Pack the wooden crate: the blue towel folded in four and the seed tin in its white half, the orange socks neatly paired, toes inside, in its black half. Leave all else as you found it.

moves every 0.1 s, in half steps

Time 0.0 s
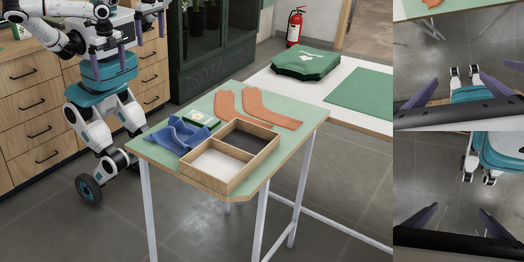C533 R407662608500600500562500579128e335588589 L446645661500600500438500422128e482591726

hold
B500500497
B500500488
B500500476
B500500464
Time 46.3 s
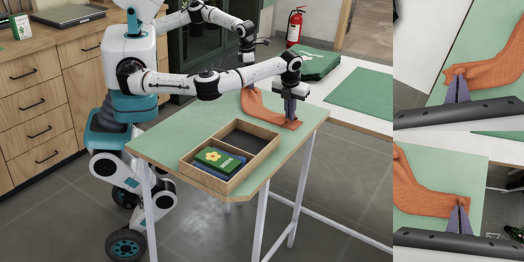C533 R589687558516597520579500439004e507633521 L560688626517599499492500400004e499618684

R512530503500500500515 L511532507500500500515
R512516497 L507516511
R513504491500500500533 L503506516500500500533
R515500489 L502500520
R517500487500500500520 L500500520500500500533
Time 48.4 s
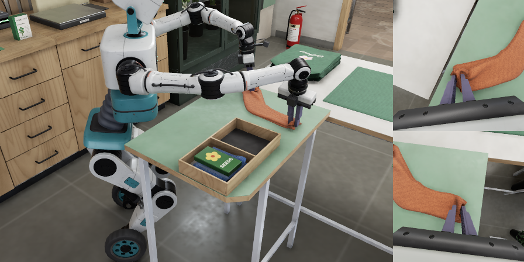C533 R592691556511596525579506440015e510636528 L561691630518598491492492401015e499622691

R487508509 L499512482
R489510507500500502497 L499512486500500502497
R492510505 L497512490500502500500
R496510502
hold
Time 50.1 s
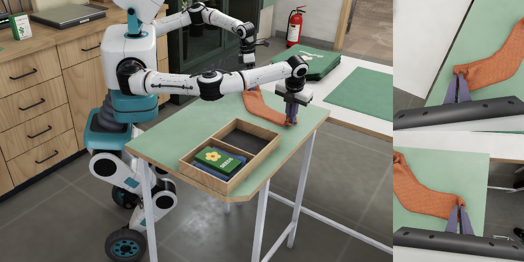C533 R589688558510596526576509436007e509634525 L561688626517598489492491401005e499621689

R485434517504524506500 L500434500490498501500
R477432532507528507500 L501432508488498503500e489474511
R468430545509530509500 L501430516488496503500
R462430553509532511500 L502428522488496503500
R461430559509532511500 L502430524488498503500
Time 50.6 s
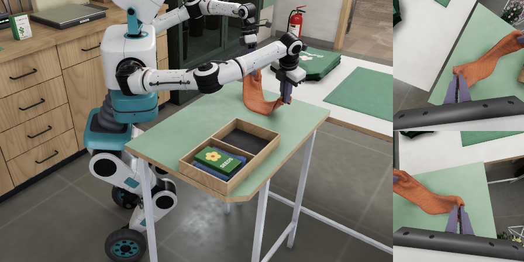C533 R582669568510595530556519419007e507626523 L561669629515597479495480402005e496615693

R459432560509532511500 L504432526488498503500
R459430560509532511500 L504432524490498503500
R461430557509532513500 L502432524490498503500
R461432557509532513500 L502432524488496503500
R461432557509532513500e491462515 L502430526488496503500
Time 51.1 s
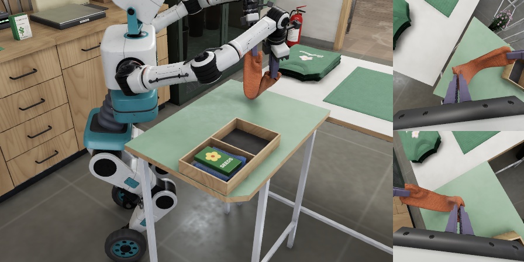C533 R571650584510594534527530409006e505618526 L562650636513594469498469405005e493610696

R459434558509532513500e489458517 L502434524490498503500
R466444547509526511500e496470518 L501446518492498503500
R477460534507518509500e497482516 L503462512494498502500
R489480517502510506500 L502480506
L500494502498500500500
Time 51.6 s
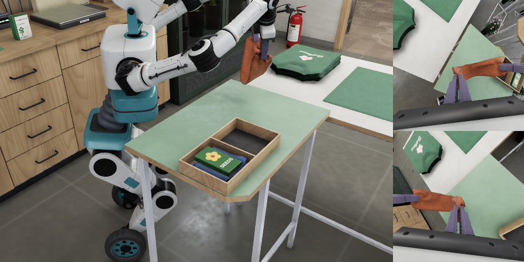C533 R563637595509592537505537407006e504610530 L562638640512592463500463407005e492607693

R500500500
R500502500502500500500
hold
L500500500
hold
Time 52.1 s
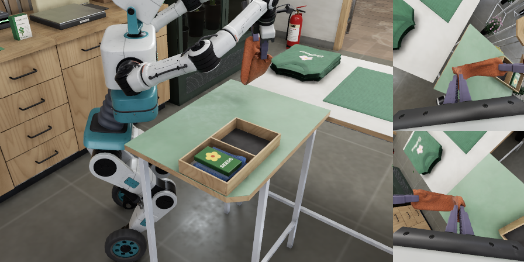C533 R563638595509592538505538408006e504611529 L562638640512592463500462407005e492607694

hold
hold
hold
hold
hold
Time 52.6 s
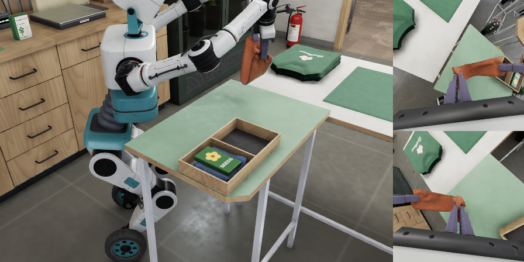C533 R563638595509592538505538408006e504611529 L562637640512592463500462407005e492607694

hold
B500500498
B500500497
B500500496
B500500495
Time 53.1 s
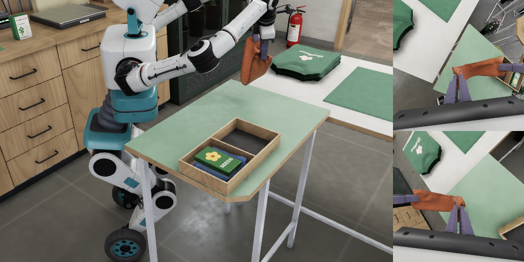C533 R563638593510592538504538408006e503611529 L562637639511592463499462407005e493607693

B500500494
B500500493
B500500492
B500500490
B500500489
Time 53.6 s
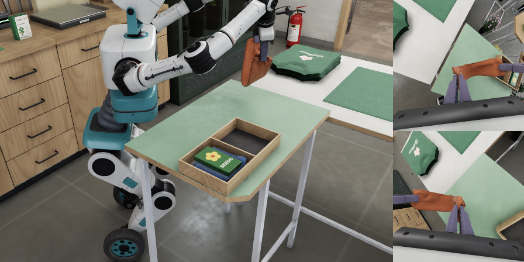C533 R562638589511592538501538407006e501611526 L563637634510592462496462407005e495607691

B500500489
B500500488
B500500487
B500500486
B500500485
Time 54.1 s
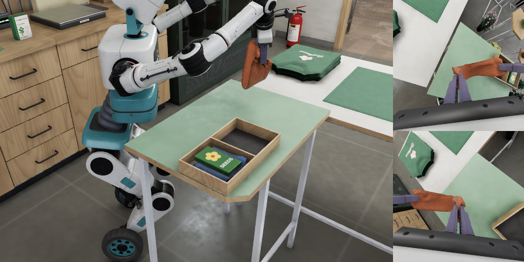C533 R561638582513592537496538408006e496611523 L564638627508592462492462408005e499607687

B500500485
B500500485
B500500484
B500500483
B500500483
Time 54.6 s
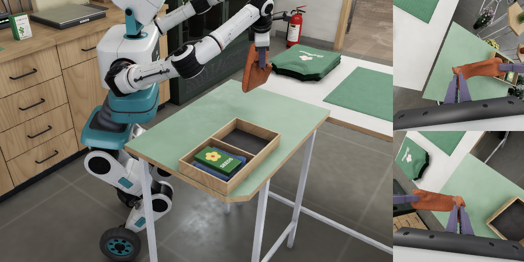C533 R559638573515592536491538408006e491611518 L564638618506592461486462408005e503607682

B500500482
B500500482
B500500482
B500500482
B500500482
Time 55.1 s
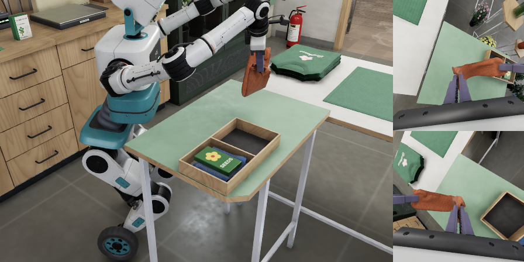C533 R556638564517592535484538409006e484611513 L564638608503592461480462410005e508607676

B500500483
B500500483
B500500483
B500500483
B500500483
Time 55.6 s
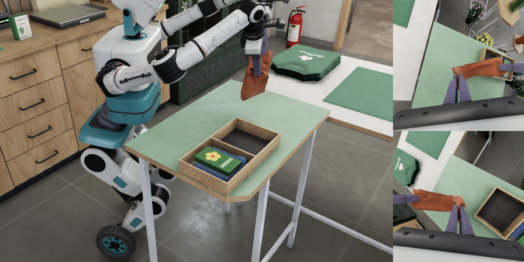C533 R552638555520592534479538410006e477611509 L564638599501592461474462411005e511607670

B500500484
B500500484
B500500485
B500500486
B500500487
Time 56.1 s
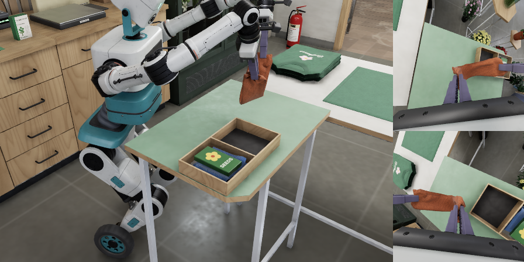C533 R549638547522592533473538411006e471611506 L563638591498592461469462413005e515607665

B500500487
B500500488
B500500489
B500500490
B500500491
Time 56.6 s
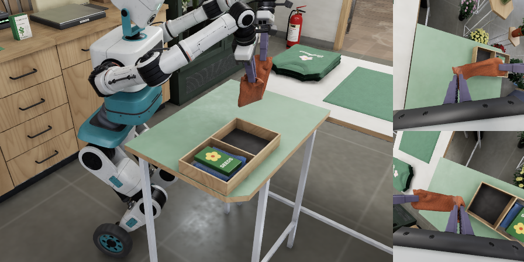C533 R546638542523592532470538413006e466611504 L562638585497592461465462414005e517607661

B500500492
B500500493
B500500494
B500500495
B500500496
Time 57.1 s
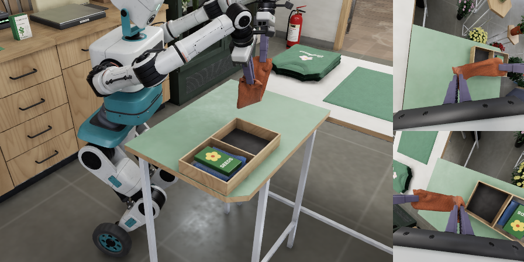C533 R544638539524592531468538413006e463611503 L561638581496592461463462415005e518607658

hold
hold
B500500499
B500500498
B500500497
B500500495
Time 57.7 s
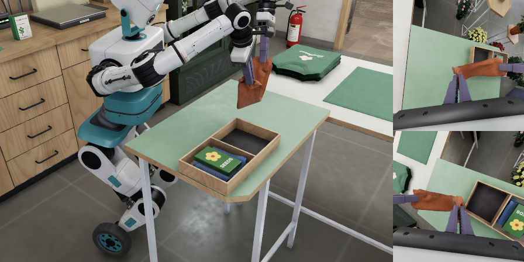C533 R543638538524592531467538414006e462611502 L561637580495592461463462415005e518607657

B500500493
B500500492
B500500491
B500500490
B500500488
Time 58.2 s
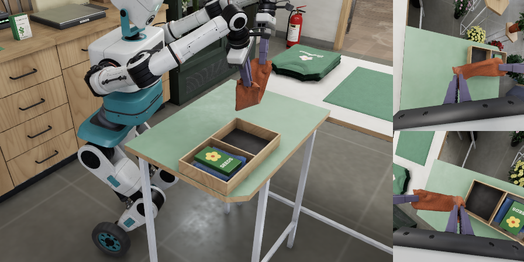C533 R541638534525592530464538415006e459611501 L560638576494592461460462416005e520607654

B500500487
B500500486
B500500485
B500500484
B500500483
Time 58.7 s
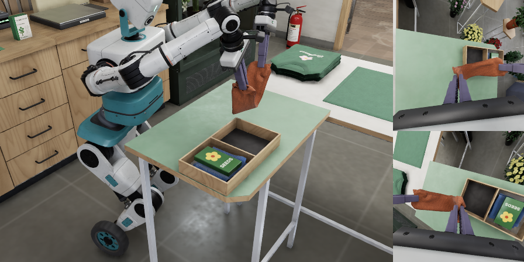C533 R536638528527592529460538417006e453611499 L557638568492592462456462419005e522607649

B500500483
B500500483
B500500483
B500500482
B500500482
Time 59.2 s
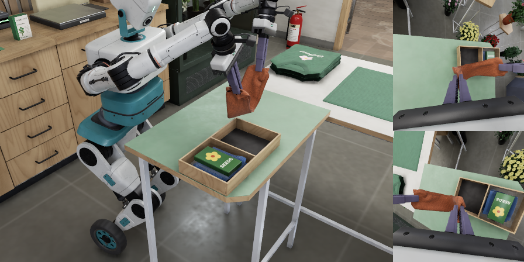C533 R531638520528592527454538420006e445611497 L554638559490592462450462422005e524607642

B500500483
B500500484
B500500484
B500500484
B500500485
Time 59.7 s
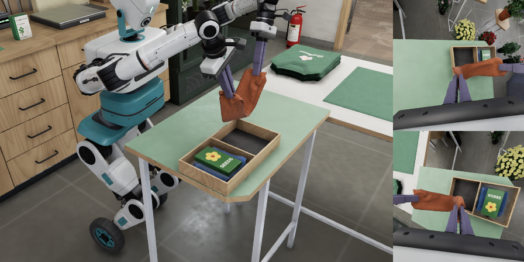C533 R524638513530592525449538423006e438611496 L550638551487592463445462425005e526607635

B500500486
B500500487
B500500489
B500500490
B500500491
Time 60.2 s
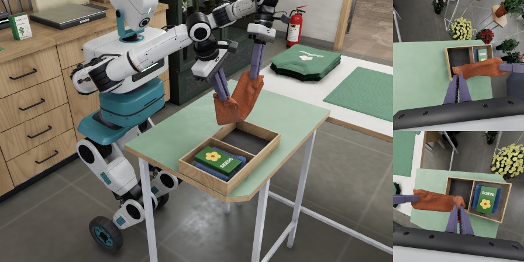C533 R520638509531592524446538425006e432611495 L547638545486592464442462428005e526607630

B500500492
B500500494
B500500496
B500500498
hold
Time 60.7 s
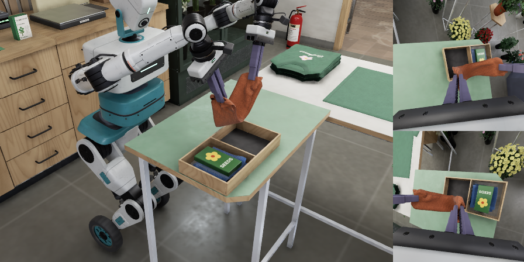C533 R517638506532592523444538426006e430611495 L546638542485592464441462429005e527607628

hold
hold
R504522500 L502522498
R510544499498500498500 L506544498498498498500
R516562497496500496500 L512562495498496496500
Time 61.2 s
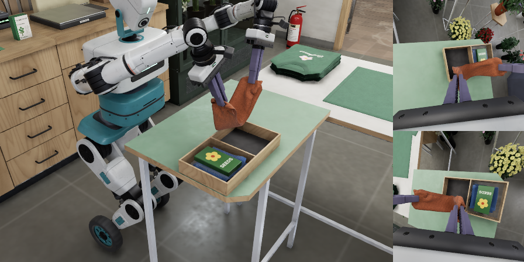C533 R518642506532592523444538426006e429613493 L546642542486592464441463429005e529609630

R518568497496500494500 L513568493496498496500
R523568490 L519568486496498496500
R531562483498500496500 L526562480496498496500
R536556477496502496500 L534556473498498496500
R536550475496502496500 L534552471498498496500
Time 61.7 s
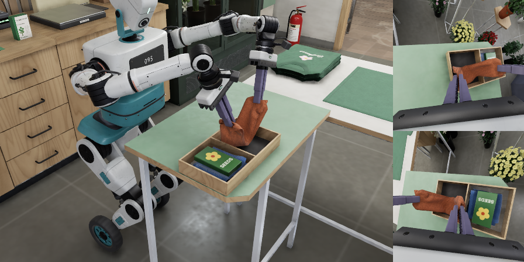C533 R526660503536591519446537425006e430621491 L552659537489591460441462429005e533618631

R534544477498502496500 L532548473498500494500
R528538480498502496500 L526544478498500494500
R523530484498500496500 L521540482498498496500
R517524489 L515534487498498498500
R509514493 L509518493498500498500
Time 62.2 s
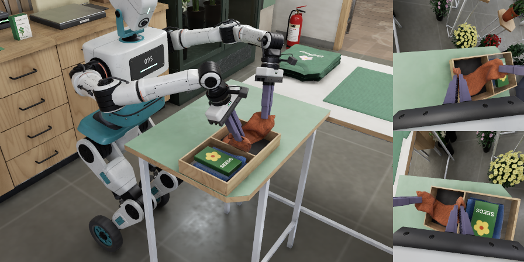C533 R533669498538591518446537424006e434626491 L559671532493591459440463429005e533624627

hold
hold
L500500500
hold
R498500496 L492504495
R491502493 L475512484
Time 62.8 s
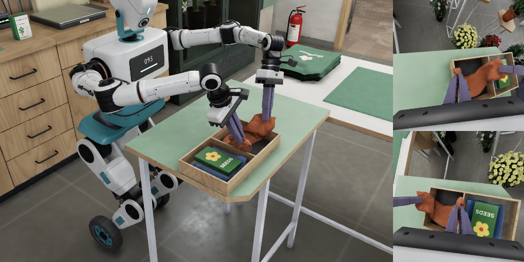C533 R533670497538591517446537424006e434626491 L559672531493591458440463429005e533624627

R487506489 L460520473
R487508489 L455526470
R489506491 L455528470e495502488
R489504491 L462528473e495502488
R492504495 L464526473
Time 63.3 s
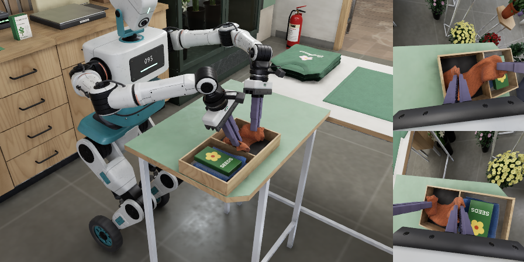C533 R530671495539591517446537424006e431627489 L548679523494591458440463429005e532625624

R492504497 L464530475
R494504497 L468528475
R494504495 L472526478
L476518480500500500515
L483508483
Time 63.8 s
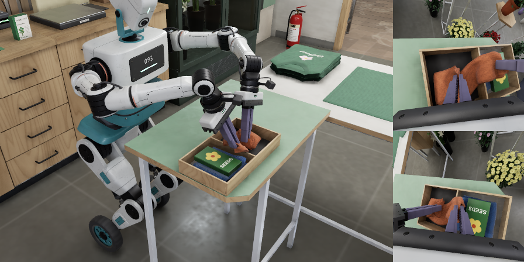C533 R528672494539591517446537424006e429628488 L539686517493591459440463429005e531628619

L487502483498500500533
L489500483
L491500487
hold
hold
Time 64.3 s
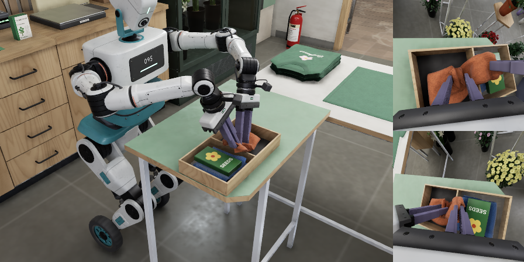C533 R528672494539591517446537424006e429628488 L537686513493590458440463429038e529628616

hold
hold
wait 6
L503482508
L507460515
R498500500 L512442527502500500500
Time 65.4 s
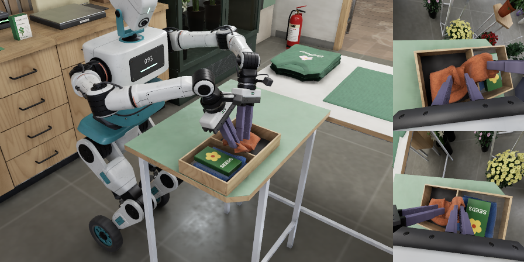C533 R528672494538591517446537424006e429628488 L538680516493590458440463429038e529626617

L517438541506500500510
L530448568512500497500
L540462593518500495518
L545470607521498492500e510464551
L545474611523498492524e506464550
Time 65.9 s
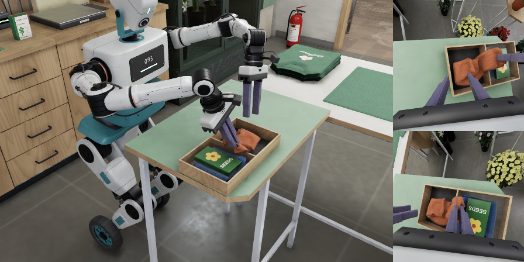C533 R528672494538591517446537424006e429628488 L547668538499596471439476424065e532617628

L545474611525500492500
L547474612525500492508
L545476609523500492500
L541478601522500494503
L530482576518500495500
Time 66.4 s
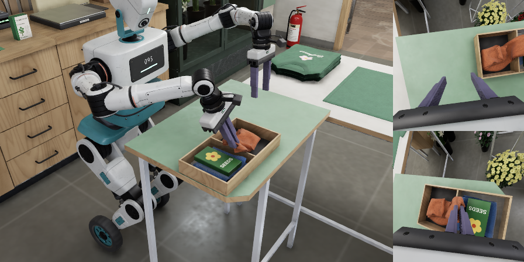C533 R528672494539591517447537424006e429628488 L559662566505599491438496421076e533611642

L522488550512498497500
L512496525508498499500
L505500508504500500500
hold
hold
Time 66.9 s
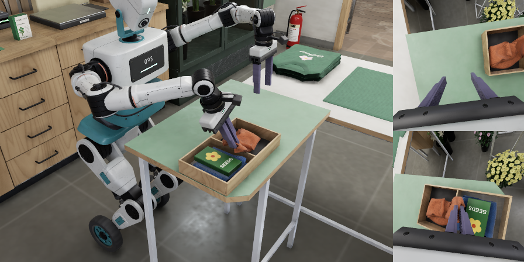C533 R528672494538591517446537424006e429628488 L561661571506600495439500421076e533610644

hold
hold
R509496515492502503500
R517490533484504505500
R524488546479504510500
R526492550477504512500
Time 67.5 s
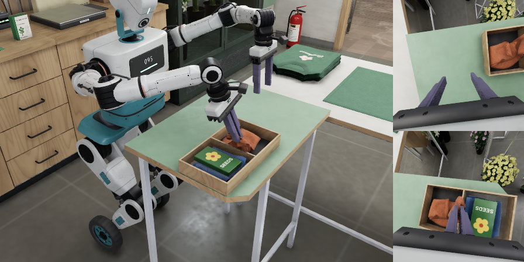C533 R532670501534594506443525422006e434624492 L561661571506600495439500421076e533610643

R526502552475504512500 L500500500
R524510552475504510500
R522516552475504510500
R520520550477504510500
R518522543479504508500
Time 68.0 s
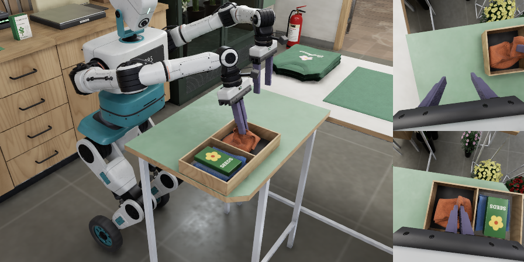C533 R538674515524596483439501421006e449618506 L561661571506600495439500421076e533610643

R515524535481504508500
R513528531483502507500
R512530527485502507500
R510528521484502505500
R508522519486502505514
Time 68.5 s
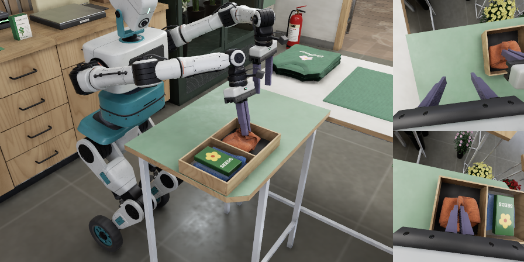C533 R542682522518593467437485423006e458619518 L561661571506600495439500421076e533610643

R509514517
R511506517498500500532
R511500517500500500500
R511500515
R509500509
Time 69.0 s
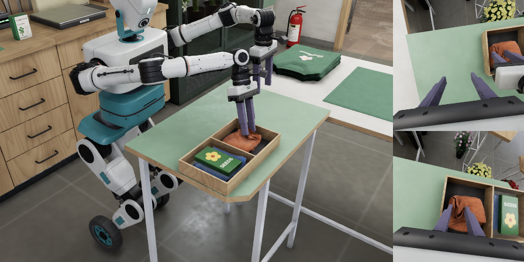C533 R544683527516592465437482424038e463621524 L561661571506600495439500421076e533610643

R502498504
R500480498
R497466492
R490466475
R485480459
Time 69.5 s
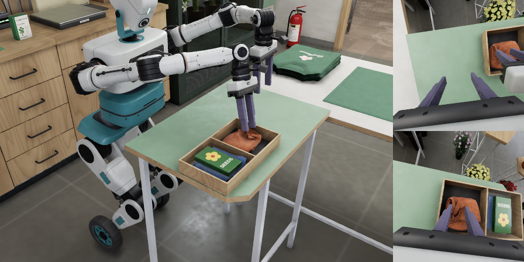C533 R543677523516592465437483424038e461619524 L561661571506600495439500421076e533610644

R489508459e482494471
R496532470
R507536491
R515530509
R522518522
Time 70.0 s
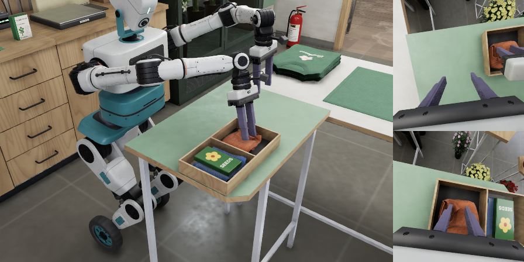C533 R544684520516592466437483424038e461620521 L561661571506600495439500421076e533610644

R522510526
R520504524
R518504523
R511502513
hold
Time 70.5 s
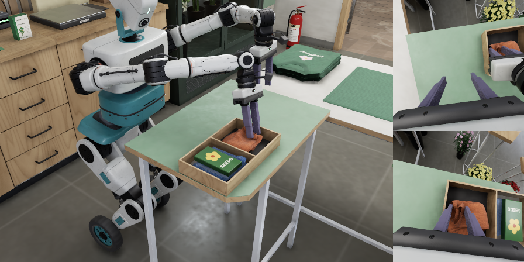C533 R549685525516592465437483424038e465623528 L561661571506600495439500421076e533610644

R500500500
hold
hold
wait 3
R496478500
R490454503
